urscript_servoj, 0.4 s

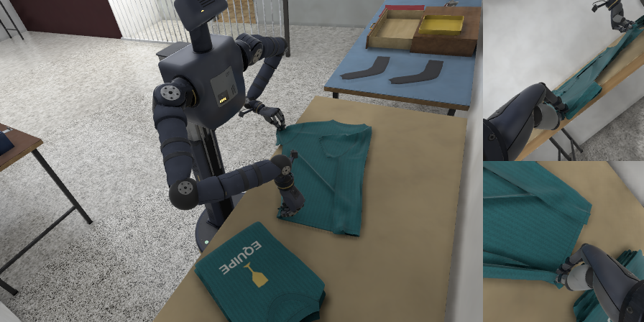R joints 59 41 -82 104 56 -78 58, 455 -142 55, -46 -6 -89, 88 10 -46, 0, tips 16 38 126, 22 52 126, 8 51 126, -12 47 122, -28 49 109. L joints -21 71 -88 113 -98 -90 136, 149 305 20, 62 -6 -78, -78 8 -63, 0, tips 6 -49 121, 21 -48 125, 3 -62 132, -11 -42 119, -28 -49 109. Torso joints 753. Base. Camera 859 -744 942, -53 54 -66, 79 59 -15
servoj([1.0351, 0.7098, -1.4391, 1.8223, 0.9773, -1.3669, 1.0172]) # right
rq_move(255) # right
set_thumb([0.016, 0.038, 0.126]) # right
set_index([0.022, 0.052, 0.126]) # right
set_middle([0.008, 0.051, 0.126]) # right
set_ring([-0.012, 0.047, 0.122]) # right
set_little([-0.028, 0.049, 0.109]) # right
servoj([-0.3724, 1.2428, -1.5388, 1.9785, -1.7100, -1.5738, 2.3731]) # left
rq_move(255) # left
set_thumb([0.006, -0.049, 0.121]) # left
set_index([0.021, -0.048, 0.125]) # left
set_middle([0.003, -0.062, 0.132]) # left
set_ring([-0.011, -0.042, 0.119]) # left
set_little([-0.028, -0.049, 0.109]) # left
set_torso([0.753])
set_base([0.000, 0.000, 0.0000])

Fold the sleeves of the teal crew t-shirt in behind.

servoj([1.0221, 0.7336, -1.4406, 1.8691, 0.9398, -1.3531, 1.0462]) # right
set_thumb([0.022, 0.086, 0.097]) # right
set_index([0.018, 0.025, 0.112]) # right
set_middle([0.005, 0.038, 0.119]) # right
set_ring([-0.012, 0.048, 0.122]) # right
servoj([-0.3974, 1.2382, -1.5557, 1.9779, -1.7241, -1.5938, 2.3659]) # left
rq_move(254) # left
set_thumb([0.020, -0.081, 0.099]) # left
set_index([0.018, -0.024, 0.112]) # left
set_middle([0.005, -0.033, 0.117]) # left
set_little([-0.028, -0.050, 0.109]) # left
set_base([0.000, 0.000, -0.0002])
